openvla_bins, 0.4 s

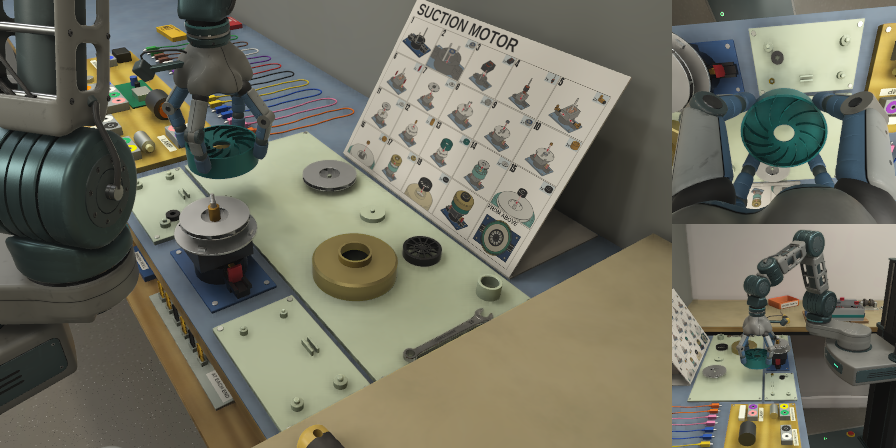R -176 -125 928, -1 81 59, 28 -56 78, 104, tips 0 -62 157, 62 0 158, 0 62 158, -61 0 158. Base. Camera 1349, 1 -81 -58

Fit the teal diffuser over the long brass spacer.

135 139 47 127 142 138 142 128 128 128 128 128 128 128 128 128 128 128 128 128 128 128
